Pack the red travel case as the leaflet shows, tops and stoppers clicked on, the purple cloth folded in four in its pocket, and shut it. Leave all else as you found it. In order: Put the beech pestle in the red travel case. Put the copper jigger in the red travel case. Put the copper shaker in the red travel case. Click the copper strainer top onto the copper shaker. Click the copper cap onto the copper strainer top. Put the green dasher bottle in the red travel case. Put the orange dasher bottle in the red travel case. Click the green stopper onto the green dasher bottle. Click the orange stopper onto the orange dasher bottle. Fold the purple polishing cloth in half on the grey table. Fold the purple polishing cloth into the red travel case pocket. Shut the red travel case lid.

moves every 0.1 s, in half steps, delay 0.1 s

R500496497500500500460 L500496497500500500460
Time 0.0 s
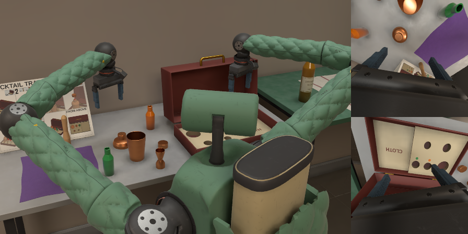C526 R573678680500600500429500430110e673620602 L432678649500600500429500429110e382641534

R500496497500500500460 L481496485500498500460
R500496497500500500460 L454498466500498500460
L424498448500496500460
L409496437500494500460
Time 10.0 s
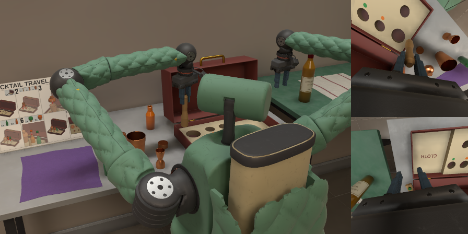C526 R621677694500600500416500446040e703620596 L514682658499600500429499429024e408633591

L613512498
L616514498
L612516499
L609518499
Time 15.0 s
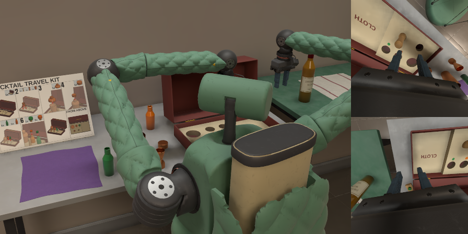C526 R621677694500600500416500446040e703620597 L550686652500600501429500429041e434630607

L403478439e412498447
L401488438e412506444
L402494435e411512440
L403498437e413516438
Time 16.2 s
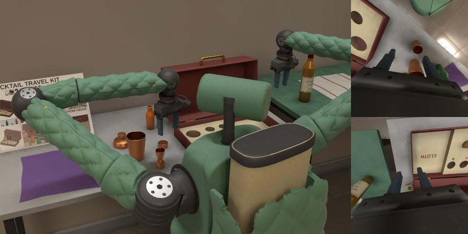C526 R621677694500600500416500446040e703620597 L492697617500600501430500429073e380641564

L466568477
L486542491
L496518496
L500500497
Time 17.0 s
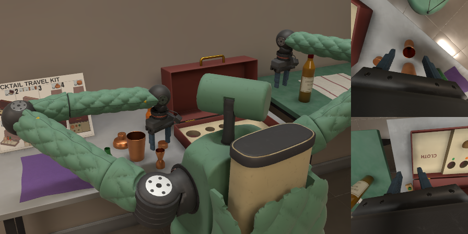C526 R621677694500600500416500446040e703620597 L486709613500600500430500429073e373650558

L497534500
L497536500
L499536499
L500534497e501518510
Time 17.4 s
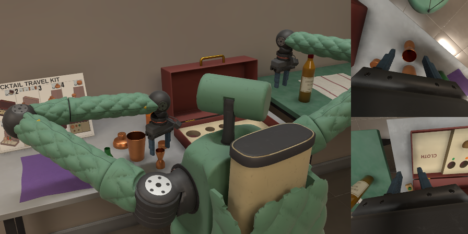C526 R621677694500600500416500446040e703620597 L485716614500600500429500429073e373654559

L500522497
hold
hold
L500496497500500500460
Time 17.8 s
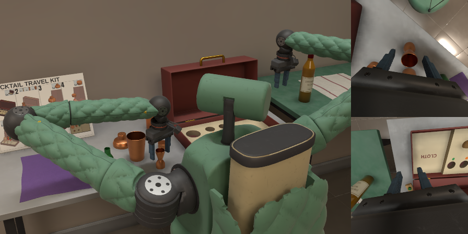C526 R621677694500600500416500446040e703620597 L486720614500600500429500429073e372656560

L500498497500500500460
L500498497500500500460
L500498497500500500460
L500496497500500500460
L499498499500500500490
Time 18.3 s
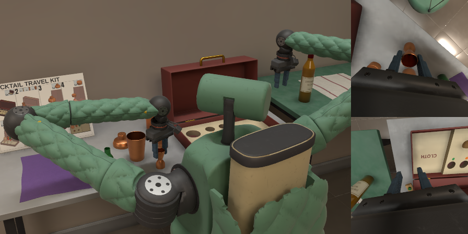C526 R621677694500600500416500446040e703620597 L486720614500600500429500429038e373656560

L499498499500500500490
L499498496500500500490
hold
hold
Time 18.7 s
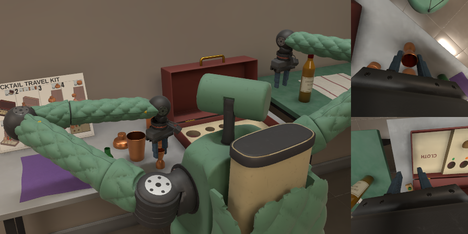C526 R621677694500600500416500446040e703620597 L486721614499600500429499429037e373656560

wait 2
L503466500
L507436505
L527416516
L547418528e543450545
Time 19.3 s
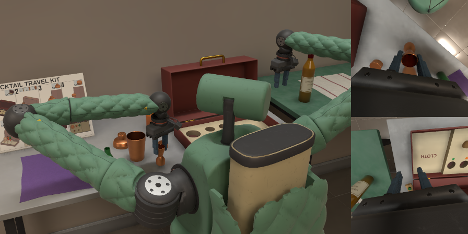C526 R621677694500600500416500446040e703620597 L486714614500600500429500429037e373653560

L563422540e556446560
L571432546e561458569
L581452551501500499500e569470578
L583470554e575478581
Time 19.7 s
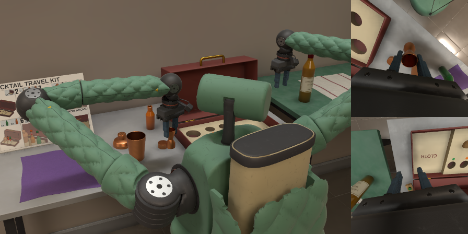C526 R621677694500600500416500446040e703620597 L498699622499600499429499429037e384642571

L588486556e580486584
L589496557e582494582
L588508556e583502578
L588518556e585510577
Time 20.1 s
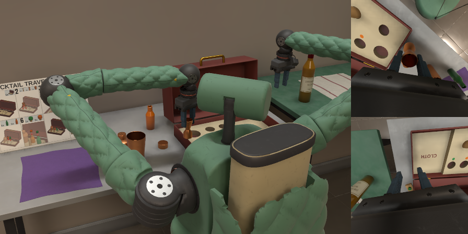C526 R621677694500600500416500446040e703620597 L516695634500600500429499429037e400638587

L582532553e580518571
L574544547
L549552531
L525550516
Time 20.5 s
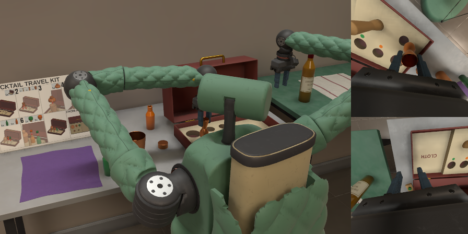C526 R621677694500600500416500446040e703620597 L534702646500600499429499429037e416640601

L505528503
hold
L499498496
hold
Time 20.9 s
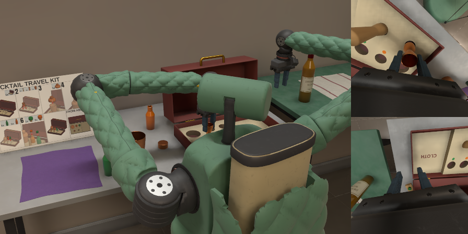C526 R621677694500600500416500446040e703620596 L537709648500600500429500429037e419643604

hold
hold
hold
L497496500
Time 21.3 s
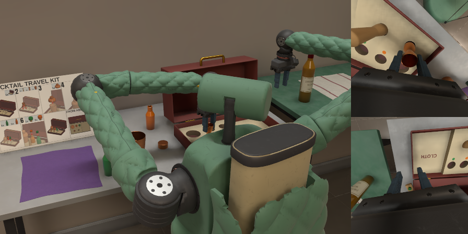C526 R621677694500600500416500446040e703620596 L537709648500600500429500429037e419644604

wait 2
L500498497
hold
L500500497
L500502494501498501500
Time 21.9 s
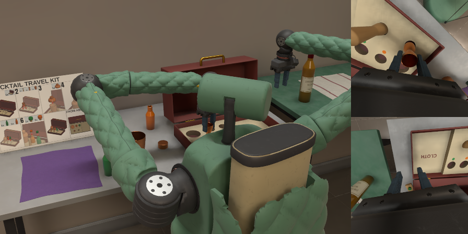C526 R621677694500600500416500446040e703620596 L537709648500600500429500429037e419644604

L500506494
L500506494
L500508494
L500508497
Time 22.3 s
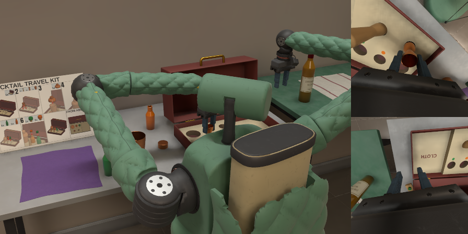C526 R621677694500600500416500446040e703620596 L537711648499600500430500429037e419644604

L500508497
L500506497
L500506497
L500508497
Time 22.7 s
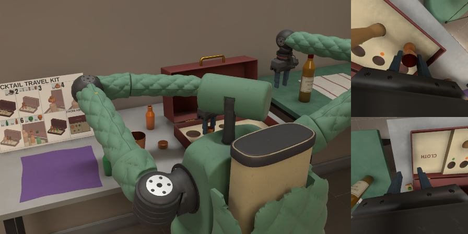C526 R621677694500600500416500446040e703620597 L537713648499600501430500429037e419645605

L500508497
L500508497
L497508497
L497508497
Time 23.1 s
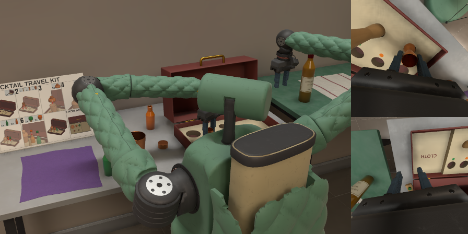C526 R621677694500600500416500446040e703620596 L537715648499600501430500429037e419646605

L499508499
L500508497
L500508497
L499506499
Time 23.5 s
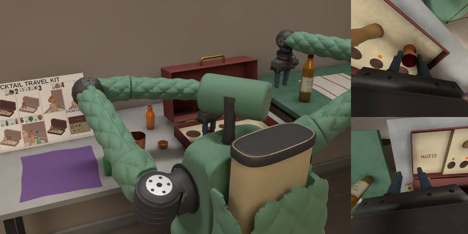C526 R621677694500600500416500446040e703620596 L537718648499600500430500429037e419648606

L500496497
hold
hold
hold
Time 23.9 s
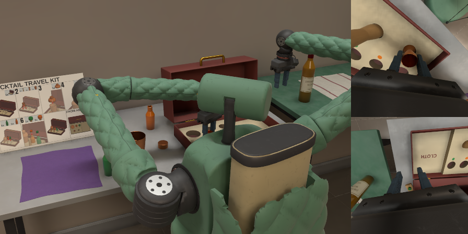C526 R621677694500600500416500446040e703620597 L537718647499600501430500429037e419648606

hold
hold
L499498499500500500517
hold
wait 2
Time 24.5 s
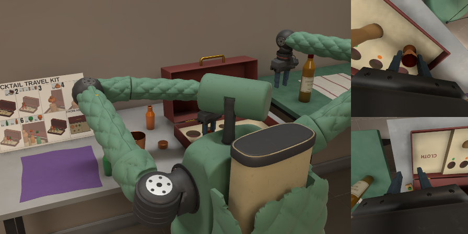C526 R621677694500600500416500446040e703620596 L537718648499600500430500429050e419648606

hold
L499478496
L497448497500500500540
L475436493500500500540
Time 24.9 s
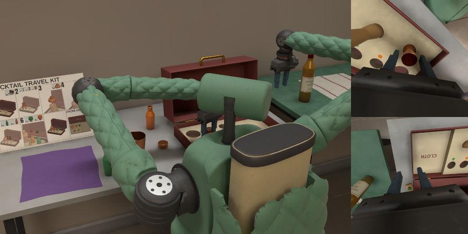C526 R621677694500600500416500446040e703620596 L537715648499600500430500429065e419647606

L443446484500500500535
L412460477
L397472474e423498440
L392480473e420502435
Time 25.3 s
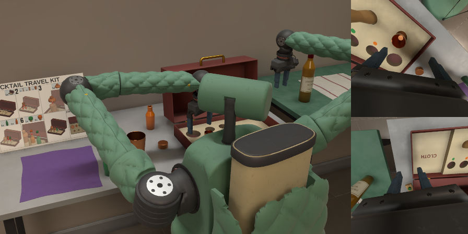C526 R621677694500600500416500446040e703620597 L524706645499600501430500429110e410643598

L394482474e423506432
L395482473e426510429
L397482474e430510428
L395482476
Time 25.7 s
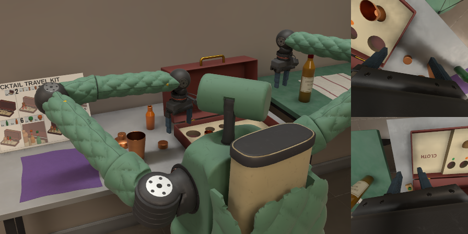C526 R621677694500600500416500446040e703620596 L502702640499600501430500429110e393644583

L391482474
L394482474
L394482474e444514419
L395484473e448514418
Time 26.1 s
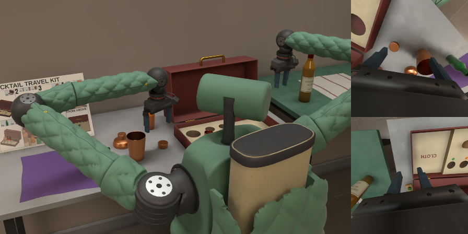C526 R621677694500600500416500446040e703620596 L480699635500600501430500429110e378647565

L398486473500502500500e452516419
L418500480e464522438
L448520487e479522468
L478526493
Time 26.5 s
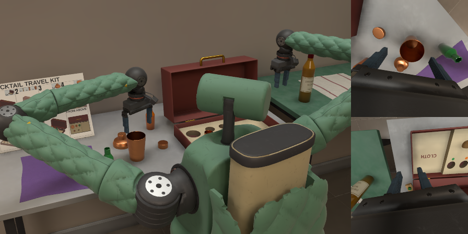C526 R621677693500600500416500446040e703620596 L461698631500600501429500429110e368649548

hold
hold
hold
L499500496
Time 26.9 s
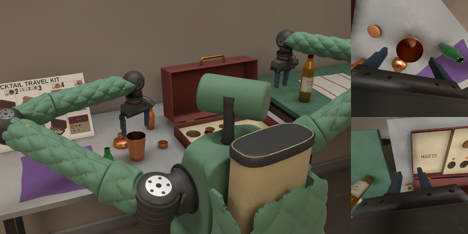C526 R621677694500600500416500446040e703620597 L460701631499600500429500429110e367651546

L499516496499498499500
L500532497
L500542497
L500542497
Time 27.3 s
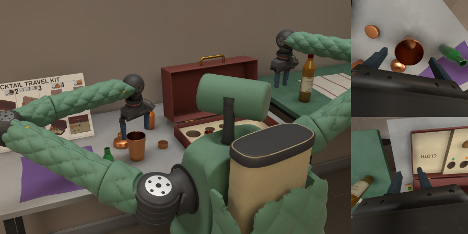C526 R621677694500600500416500446040e703620597 L460706630500600500430500429110e366654546

L500538497
L500536497
L500522497
hold
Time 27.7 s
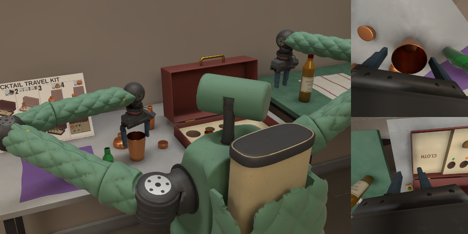C526 R621677694500600500416500446040e703620597 L460714630500600500430500429110e365658547

hold
L499496499500500500460
L499498499500500500460
L499498499500500500460
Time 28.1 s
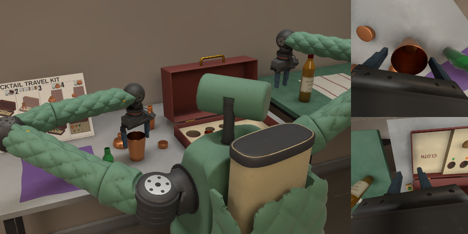C526 R621677694500600500416500446040e703620597 L460714630500600500430500429097e365659547

L500498497500500500460
L500498497500500500490
L500498497500500500490
L499498496500500500490
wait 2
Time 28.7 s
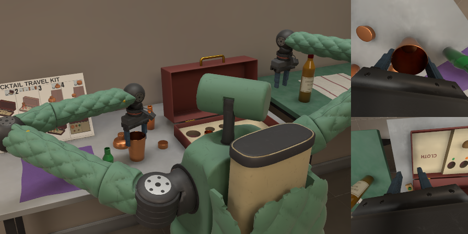C526 R621677694500600500416500446040e703620597 L460715630500600500430500429078e365659547

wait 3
L503468500e505484506
L508438503e512466511
L530418516e525452531
L552418528
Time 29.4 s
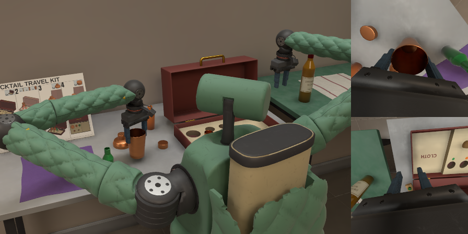C526 R621677694500600500416500446040e703620597 L461709631500600499430500429078e366656548

L567424539
L571434544
L577448547e558466580
L585464550e565470584
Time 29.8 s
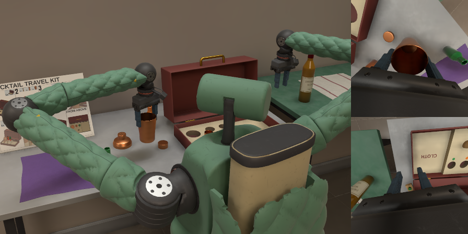C526 R621678694500600500416500446040e703620597 L473694638500600499430499429078e375646560

L591480550e570478587
L589490552e570488585
L591496553501502499500e573494585
L592502555e577498584
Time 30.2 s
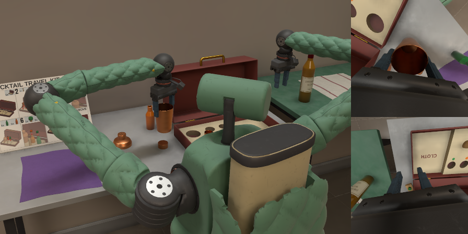C526 R621677694500600500416500446040e703620597 L491689650500600499430499429078e389640576

L591510553
L589518552
L582532547
L574542544
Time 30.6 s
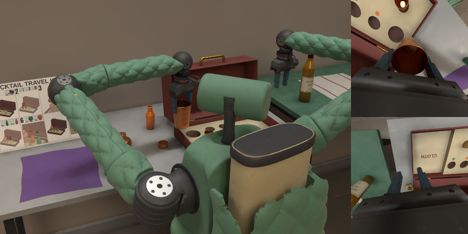C526 R621677694500600500416500446040e703620596 L510692661500600499429499429078e405640592

L549548528e547526547
L522546513e524524527
L506528500
hold
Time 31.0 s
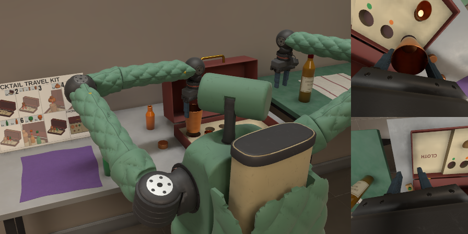C526 R621678694500600500416500446040e703620597 L521701668500600499429500429078e414644601

hold
hold
hold
L499502499
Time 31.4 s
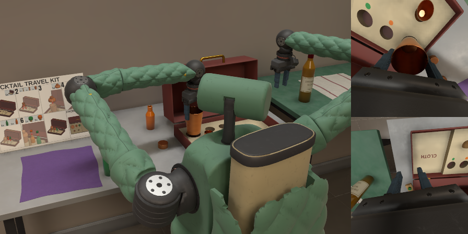C526 R621677694500600500416500446040e703620596 L522703668500600499429500429078e414645601

L499506499
L499508499501500501500
L500508497
L500508497
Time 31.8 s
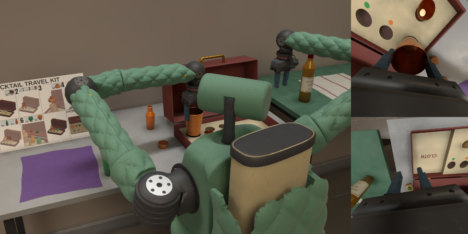C526 R621677694500600500416500446040e703620596 L522705668500600500429500429078e414645602

L500508497
L500508497
L500508497
L500508497
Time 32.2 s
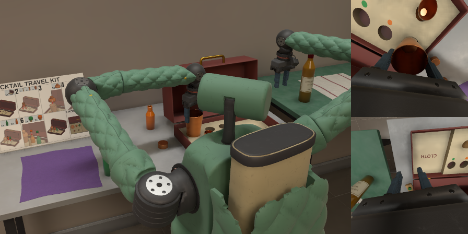C526 R621677694500600500416500446040e703620596 L522707668500600500429500429078e414647602

L497508497
L497508497
L500506497
L500508497
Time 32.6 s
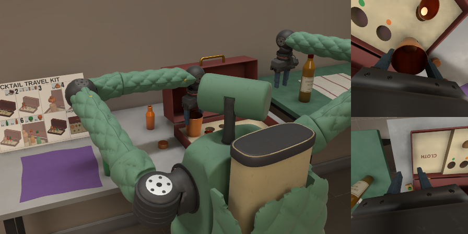C526 R621677694500600500416500446040e703620596 L522710668500600500429500429078e414648602

L500508497
L500508497
L500506497
L500504497
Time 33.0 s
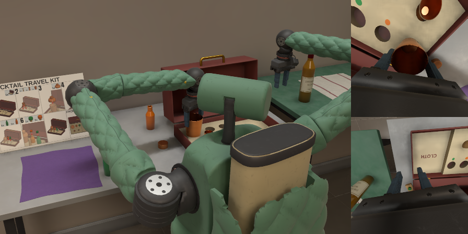C526 R621677694500600500416500446040e703620596 L522712668499600500429499429078e414649603

L500496497
hold
hold
hold
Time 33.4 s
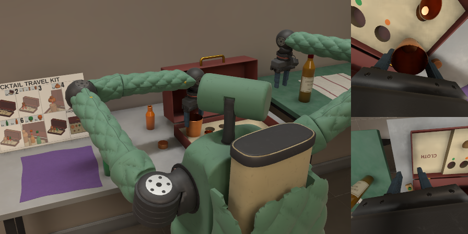C526 R621677694500600500416500446040e703620596 L522712668499600500429499429078e414649603

hold
hold
L500498497500500500517
hold
hold
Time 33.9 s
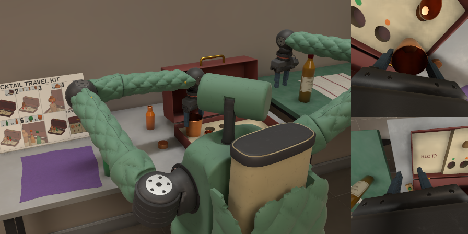C526 R621677694500600500416500446040e703620596 L522712668499600500429499429092e414649603

hold
L499486499
L499458499
L500426497
L500402497
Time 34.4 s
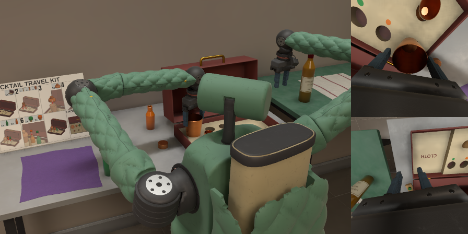C526 R621677694500600500416500446040e703620596 L522709668499600500429499429095e414648602

L492392497500500500471
L465406494e490462477
L437432489
L407460486
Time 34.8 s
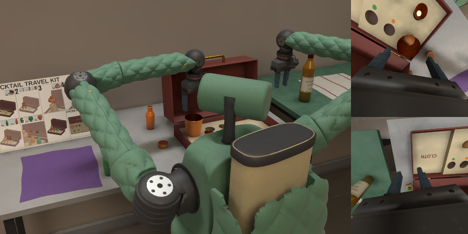C526 R621677694500600500416500446040e703620596 L519690668499600500429499429086e414639599

L392486484
L386498484
L389498484500498500500e436516447
L389496484e437518444
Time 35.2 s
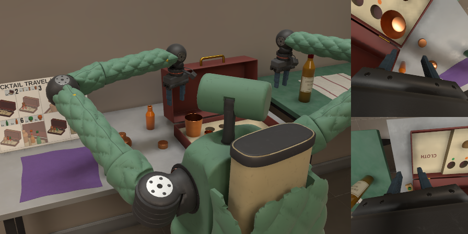C526 R621677694500600500416500446040e703620596 L499685666500600500429500429066e400640588

L388498482500500500500e440518441
L390504483e445522445
L390510485500500500500e446528446
L396526486e450534450
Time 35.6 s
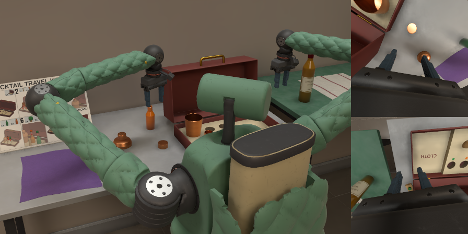C526 R621677694500600500416500446040e703620596 L475686663500600500429500429066e386643574

L402544486e454542455
L409562485e459544457
L419574487
L427582487
